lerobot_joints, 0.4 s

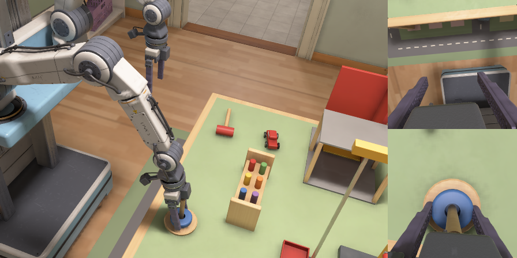R joints -4 62 89 1 17 -1, 809 -150 29, 21 2 -98, 7 -100 0, 60. L joints -5 11 129 0 40 5, 589 156 251, 0 0 -100, 0 -100 0, 80. Torso joints 529. Camera 994 -825 973, -19 73 -65, 94 32 9
{"right_j1.pos": -3.6, "right_j2.pos": 61.7, "right_j3.pos": 88.9, "right_j4.pos": 0.6, "right_j5.pos": 17.5, "right_j6.pos": -0.9, "right_grip.pos": 75, "left_j1.pos": -5.3, "left_j2.pos": 10.7, "left_j3.pos": 129.4, "left_j4.pos": 0.0, "left_j5.pos": 39.9, "left_j6.pos": 5.3, "left_grip.pos": 100, "t1.pos": 529.0}

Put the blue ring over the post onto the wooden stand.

{"right_j1.pos": -3.6, "right_j2.pos": 62.1, "right_j3.pos": 88.8, "right_j4.pos": 0.6, "right_j5.pos": 17.2, "right_j6.pos": -0.9, "right_grip.pos": 62, "left_j1.pos": -5.3, "left_j2.pos": 10.7, "left_j3.pos": 129.4, "left_j4.pos": 0.0, "left_j5.pos": 39.9, "left_j6.pos": 5.3, "left_grip.pos": 100, "t1.pos": 529.0}
